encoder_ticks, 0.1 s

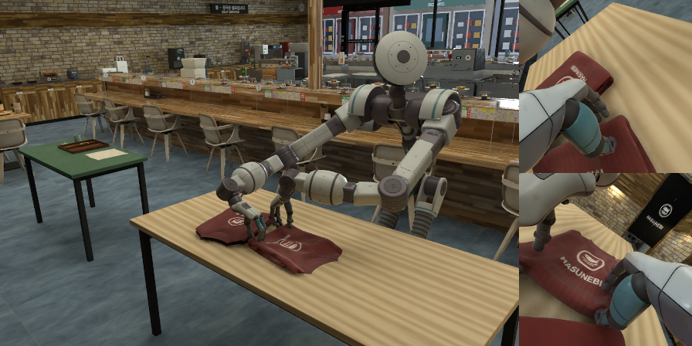R joints 74 37 -43 59 103 -81 -86, 795 -280 48, 0 21 -98, 1 98 21, 42, tips 22 27 153, 30 89 155, 6 90 155. L joints 83 2 -77 80 64 -71 -19, 611 -282 47, -1 21 -98, 1 98 21, 43, tips 22 -26 153, 30 -90 154, 6 -89 155. Torso joints 450. Base. Camera 2004 1026 909, -66 -69 -30, -72 70 -4
2886,2474,1555,2724,3220,1127,1071,42,22,27,153,30,89,155,6,90,155,2990,2076,1176,2961,2772,1242,1831,43,22,-26,153,30,-90,154,6,-89,155,450,0,0,2048

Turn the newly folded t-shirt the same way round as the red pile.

2888,2477,1548,2728,3223,1130,1074,42,22,26,153,30,89,155,6,90,154,2991,2076,1177,2963,2773,1241,1832,43,22,-26,153,30,-89,154,6,-89,155,450,0,0,2048
